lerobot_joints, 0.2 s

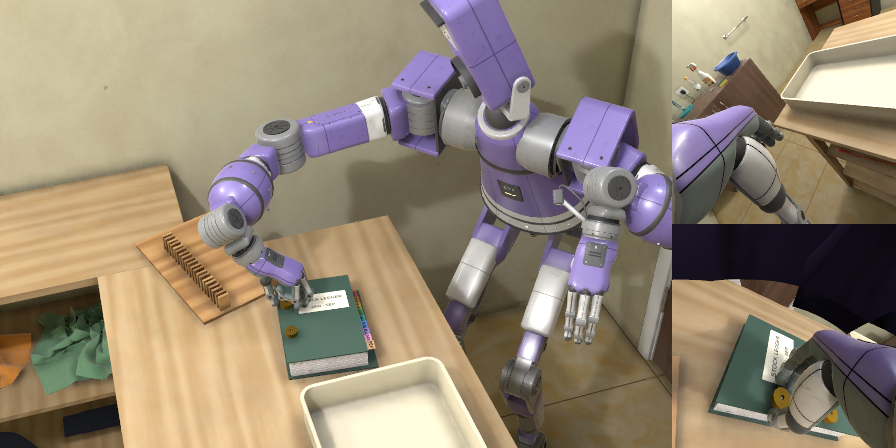R joints 114 46 -77 67 119 -97 -94, 538 -240 65, 0 1 -100, -46 89 1, 30, tips 15 24 124, 23 69 126, 6 69 125, -10 40 66. L joints 90 77 -25 137 73 -103 62, 421 299 205, 0 0 -100, -97 -25 0, 96, tips 15 12 123, 21 -106 124, 4 -106 125, -13 -107 122. Torso joints 317. Base. Camera 1642 659 1378, -64 -45 -62, -55 83 -4
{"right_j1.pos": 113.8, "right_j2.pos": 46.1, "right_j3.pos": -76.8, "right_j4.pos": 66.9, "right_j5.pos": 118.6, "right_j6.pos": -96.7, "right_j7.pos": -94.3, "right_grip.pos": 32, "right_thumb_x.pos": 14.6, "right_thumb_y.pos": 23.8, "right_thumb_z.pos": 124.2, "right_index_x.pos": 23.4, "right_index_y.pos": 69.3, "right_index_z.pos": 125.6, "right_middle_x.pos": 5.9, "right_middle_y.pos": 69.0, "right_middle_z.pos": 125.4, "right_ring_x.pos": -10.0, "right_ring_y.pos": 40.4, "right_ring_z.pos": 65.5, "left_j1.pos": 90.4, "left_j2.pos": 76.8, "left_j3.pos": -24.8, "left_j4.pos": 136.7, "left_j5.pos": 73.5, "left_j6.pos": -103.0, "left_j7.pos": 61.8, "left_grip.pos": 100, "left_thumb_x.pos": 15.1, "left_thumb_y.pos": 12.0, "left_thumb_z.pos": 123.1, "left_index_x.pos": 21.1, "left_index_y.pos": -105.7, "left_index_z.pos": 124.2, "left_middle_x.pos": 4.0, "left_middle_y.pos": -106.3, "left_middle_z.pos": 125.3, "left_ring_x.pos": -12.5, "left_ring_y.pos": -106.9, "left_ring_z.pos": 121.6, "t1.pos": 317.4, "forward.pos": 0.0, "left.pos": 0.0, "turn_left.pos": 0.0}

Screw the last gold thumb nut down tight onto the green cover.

{"right_j1.pos": 113.8, "right_j2.pos": 46.1, "right_j3.pos": -76.9, "right_j4.pos": 67.0, "right_j5.pos": 118.6, "right_j6.pos": -96.7, "right_j7.pos": -94.2, "right_grip.pos": 22, "right_thumb_x.pos": 14.5, "right_thumb_y.pos": 28.0, "right_thumb_z.pos": 124.2, "right_index_x.pos": 23.4, "right_index_y.pos": 63.3, "right_index_z.pos": 125.6, "right_middle_x.pos": 5.9, "right_middle_y.pos": 64.0, "right_middle_z.pos": 125.4, "right_ring_x.pos": -10.0, "right_ring_y.pos": 40.6, "right_ring_z.pos": 65.7, "left_j1.pos": 90.4, "left_j2.pos": 76.8, "left_j3.pos": -24.8, "left_j4.pos": 136.7, "left_j5.pos": 73.5, "left_j6.pos": -103.0, "left_j7.pos": 61.8, "left_grip.pos": 100, "left_thumb_x.pos": 15.1, "left_thumb_y.pos": 12.0, "left_thumb_z.pos": 123.1, "left_index_x.pos": 21.1, "left_index_y.pos": -105.7, "left_index_z.pos": 124.2, "left_middle_x.pos": 4.0, "left_middle_y.pos": -106.2, "left_middle_z.pos": 125.3, "left_ring_x.pos": -12.5, "left_ring_y.pos": -106.9, "left_ring_z.pos": 121.6, "t1.pos": 317.4, "forward.pos": 0.0, "left.pos": 0.0, "turn_left.pos": 0.0}
